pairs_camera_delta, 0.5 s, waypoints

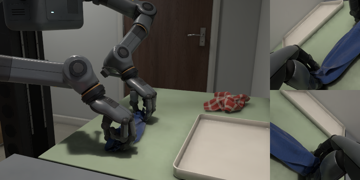R -42 142 689, 0 97 26, 96 7 -27, 24, tips 16 23 124, 25 66 125, 6 61 125, -13 40 67. L 24 90 873, -1 97 25, -86 -13 49, 8, tips 16 -32 125, 25 -63 125, 6 -51 126, -13 -40 66. Base. Camera 333, 0 -97 -26

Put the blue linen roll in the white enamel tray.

R: position x=-1 y=+3 z=+0 rotation rx=+0.0 ry=-0.1 rz=+0.5 grip=-19 thumb thumb_x=+0 thumb_y=+11 thumb_z=-1 index index_x=+0 index_y=-10 index_z=+0 middle middle_x=+0 middle_y=-9 middle_z=+0 ring ring_x=+0 ring_y=+0 ring_z=+0 | L: position x=+1 y=+3 z=+1 rotation rx=+0.5 ry=-0.1 rz=+0.3 grip=-8 thumb thumb_x=+1 thumb_y=-12 thumb_z=-3 index index_x=+0 index_y=+7 index_z=-2 middle middle_x=+0 middle_y=+6 middle_z=-3 ring ring_x=+0 ring_y=+0 ring_z=-2 | base forward=+0 left=+0 turn_left=+0.0
